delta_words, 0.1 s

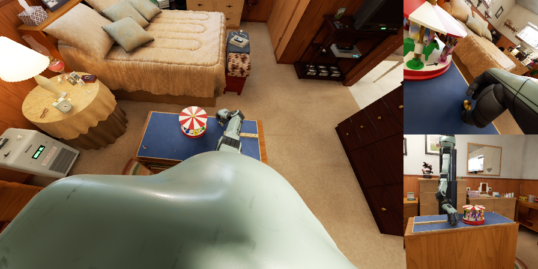R 159 928 633, -3 100 5, -41 -6 91, 40, tips 19 27 149, 31 85 150, 8 85 150, -13 48 80. Base. Head 21 62. Camera 1726, 0 88 48, 100 0 0

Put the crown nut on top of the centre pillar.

R down 5 tipaway 0 close 1t500500500i500500500m500500500r500500500 B500500500 E499500
